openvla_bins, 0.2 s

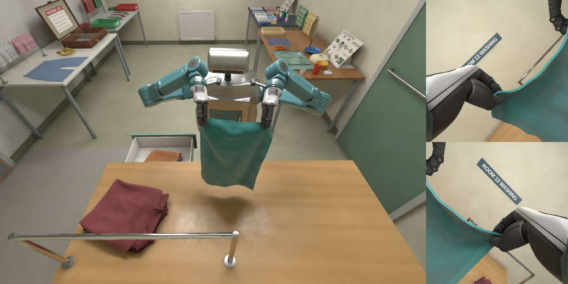R -36 -75 733, 3 95 31, 4 31 -95, 0, tips 16 41 123, 20 56 124, 4 54 123. L 189 -63 716, -11 94 32, 21 -29 93, 0, tips 16 -40 124, 21 -54 125, 4 -53 124. Base. Camera 1793, -1 -70 -72

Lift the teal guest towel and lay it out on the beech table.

128 128 128 128 128 128 0 128 128 128 128 128 128 128 128 128 128 128 128 128 128 128 0 128 128 128 128 128 128 128 128 128 128 128 128
